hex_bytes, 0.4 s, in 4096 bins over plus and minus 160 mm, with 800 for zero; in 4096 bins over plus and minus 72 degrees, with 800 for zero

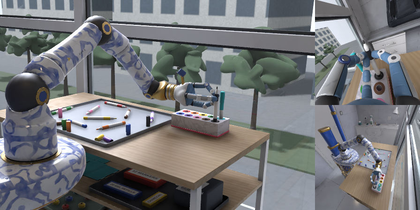R 206 307 1281, 88 0 -47, -28 79 -54, 5, tips 0 -8 146, 15 11 146, -6 0 143. Base. Camera 1222, 1 25 97, 100 -2 0

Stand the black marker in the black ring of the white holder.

7A68737FF800800800EA7800800800800800800800800800800800800
